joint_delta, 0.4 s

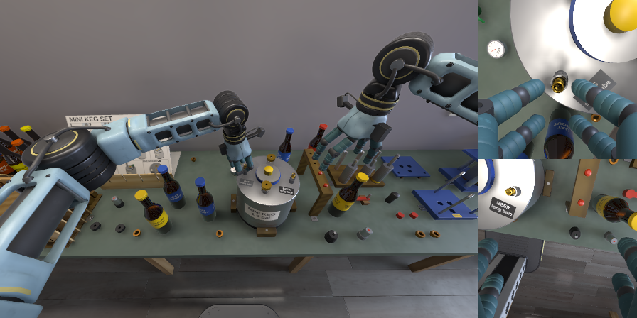R joints 111 61 -91 107 -75 104 -53, 439 -262 1068, 0 1 -100, 19 -98 -1, 104, tips 19 -60 132, 19 61 132, -19 61 132, -19 -61 132. L joints 90 17 -86 84 -95 85 -87, 513 -5 955, 12 -10 -99, -90 -43 -6, 22, tips 19 20 131, 19 -19 131, -19 -19 131, -19 19 131. Torso joints 666. Base. Head 0 45. Camera 135 -1 1368, 70 0 -71, 0 -100 0

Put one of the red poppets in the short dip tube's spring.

R489490452468471454840465t500519493i500481496m500483498r500517497 L538602533588551565485499t500500500i500500500m500501500r500500500
